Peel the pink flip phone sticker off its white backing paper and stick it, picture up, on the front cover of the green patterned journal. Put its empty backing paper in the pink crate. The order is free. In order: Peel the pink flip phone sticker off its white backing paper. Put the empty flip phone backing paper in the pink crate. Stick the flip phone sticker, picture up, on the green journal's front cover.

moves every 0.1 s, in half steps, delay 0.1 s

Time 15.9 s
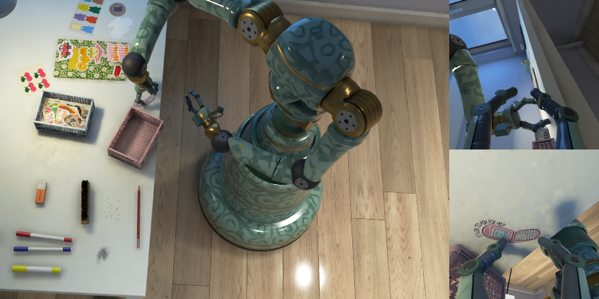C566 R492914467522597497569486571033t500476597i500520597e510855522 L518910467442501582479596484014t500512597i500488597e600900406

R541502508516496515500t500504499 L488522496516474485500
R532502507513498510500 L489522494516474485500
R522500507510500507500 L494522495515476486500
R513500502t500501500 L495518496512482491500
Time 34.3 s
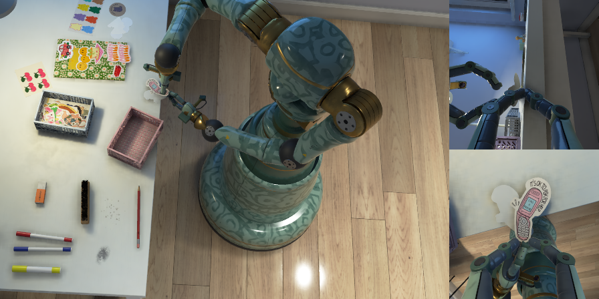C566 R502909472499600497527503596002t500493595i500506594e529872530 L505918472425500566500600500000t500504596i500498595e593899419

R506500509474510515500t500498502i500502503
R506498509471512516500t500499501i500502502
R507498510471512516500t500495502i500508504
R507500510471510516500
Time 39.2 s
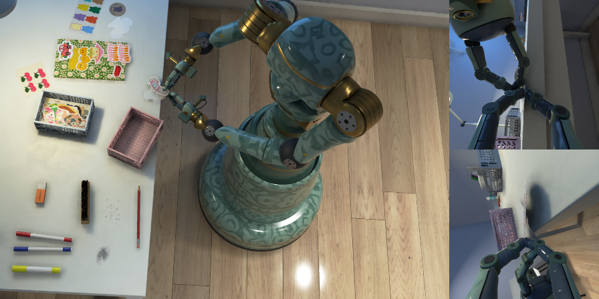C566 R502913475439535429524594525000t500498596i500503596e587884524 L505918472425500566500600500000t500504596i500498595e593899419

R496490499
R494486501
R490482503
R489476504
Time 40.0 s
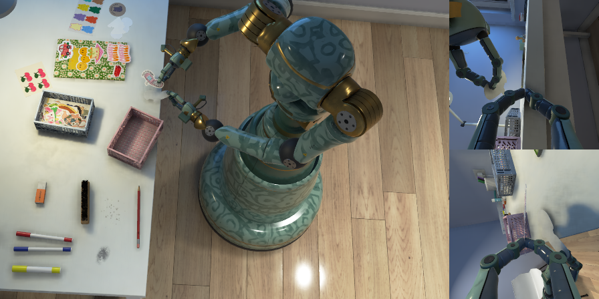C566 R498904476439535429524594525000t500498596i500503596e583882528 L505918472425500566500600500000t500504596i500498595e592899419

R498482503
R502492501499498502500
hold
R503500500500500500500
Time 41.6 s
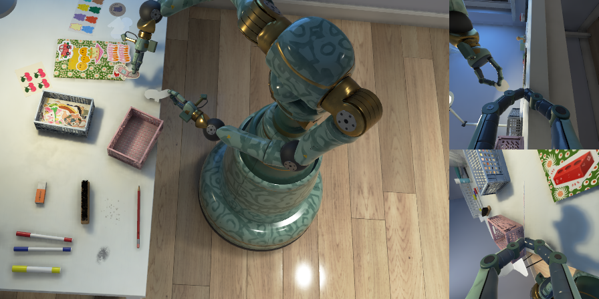C566 R478900481478563426530577557000t500498596i500503596e548870540 L506915472425500566500600500000t500503595i500497596e593899418

R453494510519472484500 L509456494497488490500
R453494510520472483500 L505456494499482484500
R456494509518476483500 L499458492499478482500
R460494507516476485500 L496462492497478480500
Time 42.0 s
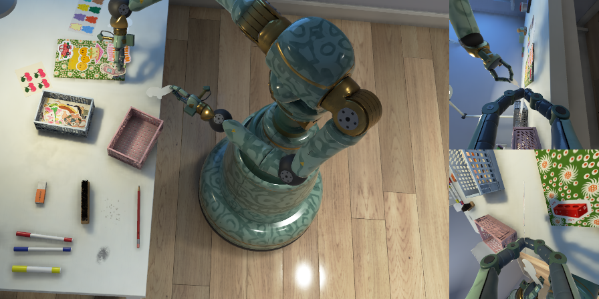C566 R468900483502575434525564573000t500498596i500503596e528861536 L507906471419508558509600499000t500503595i500497596e590896406

R464494508515480486500 L498468493496480482500i500516491e453464470
R470494510513484490500 L499472494496484485500
R476494512510486493500 L499474494497486488500
R480494507510486493500 L499474494497484488500
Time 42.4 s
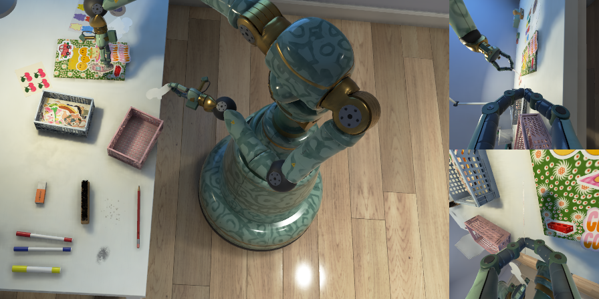C566 R459899486519581444519553583000t500498596i500503596e512853526 L506899469413521545523597499000t500503595i500497596e580888399

R480496503510488493500 L498468493498480483500
R483496500509488492500 L494462491496476479500
R491496498 L491462486495474476500
L486470479495474476500e468474513
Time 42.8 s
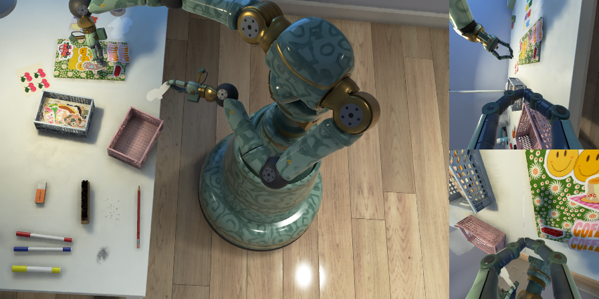C566 R455899486527582450516547587000t500498596i500503596e507857518 L504893467411534531536593501000t500503595i500497596e576885400

L480480470497474478500e471476508
L473488460497474478500
L469494454495474476500
L466496455495474476500
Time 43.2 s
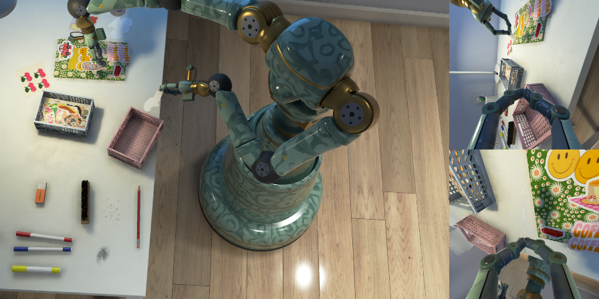C566 R455899486527583451515547587000t500498596i500503596e506857516 L498890458415552510553585508000t500503595i500497596e569880402

L466498455495474476500
L466498452497472478500
L466496452496472479500
L467496453494474478500
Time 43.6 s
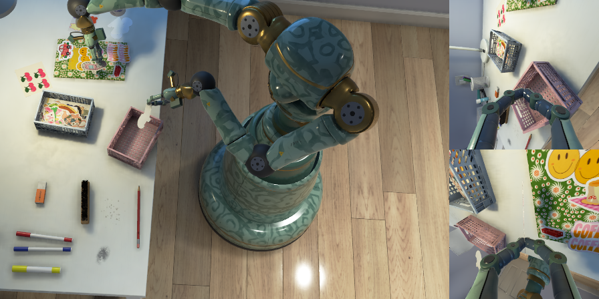C566 R455899486527583451515547587000t500498596i500503596e506857516 L490890447425566492564575518000t500503595i500497596e564875405

L467496453495474476500t500488494i500517490e471462518
L468496456497476478500
L475496466498480483500
L485496476498486489500
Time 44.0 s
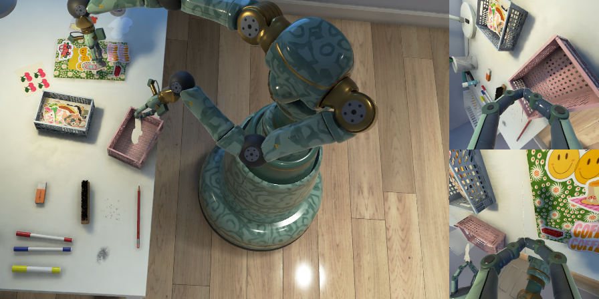C566 R455899486527583451515547587000t500498596i500503596e506857516 L484890439438576479571565527000t500503596i500497596e560869408

L492498487
hold
hold
hold
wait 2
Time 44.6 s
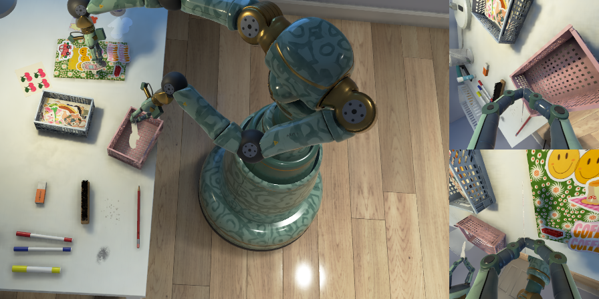C566 R455899486527583451515547587000t500498596i500503596e506857516 L482890436442578476572563530000t500503596i500497596e558867410

R506496499
R507496498
hold
hold
R506504502 L503506500
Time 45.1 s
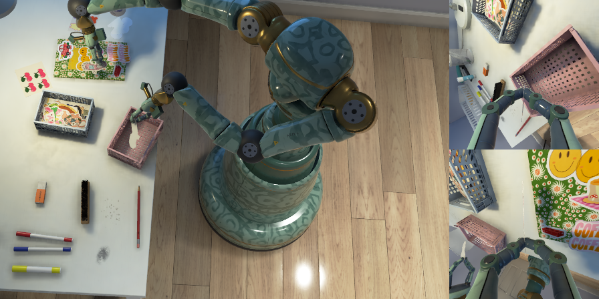C566 R455899486527583451515547587000t500498596i500503596e506857517 L482890436442578476572563530000t500503596i500497596e558867410

R508514503501498498500 L501516498
R508522506504498498500 L500530497
R510526510511500498500 L500540497
R509526514520500497500 L500544497e501504508
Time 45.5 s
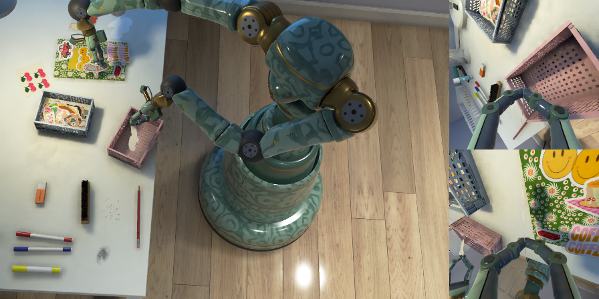C566 R456903487529583453515545588000t500498596i500503596e506858516 L482895436442578476572563530000t500503596i500497596e559868411

R508522516528500496500 L500542497e499498504
R507522510532500494500 L500534497e496494502
R507520508535500494500 L501526498e494490501
R505516504535500494500 L502516497e493490500
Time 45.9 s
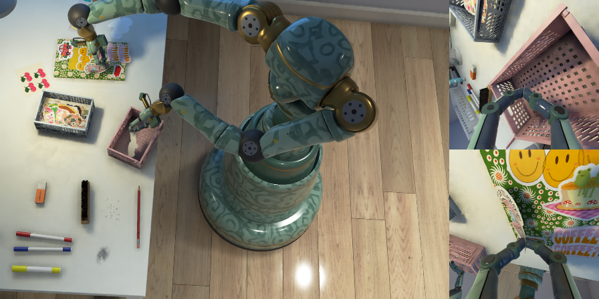C566 R457908490532590471516524596000t500498596i500503596e505859514 L481904436442578476572563530000t500503596i500497596e559869411

R504514501534500495500 L504508498e496494502
R504510498525498496500 L503502500e496496505
R504504501517498498500
R506500499508500499500 L504498501
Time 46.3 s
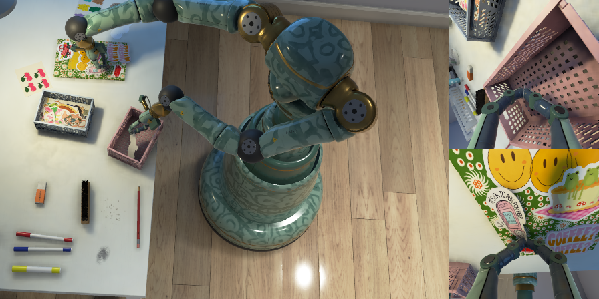C566 R457912491535593492516503599000t500498596i500503596e503859508 L481906435442578476572563530000t500503596i500497596e559867410

R506498499
hold
hold
R504498501500494500500
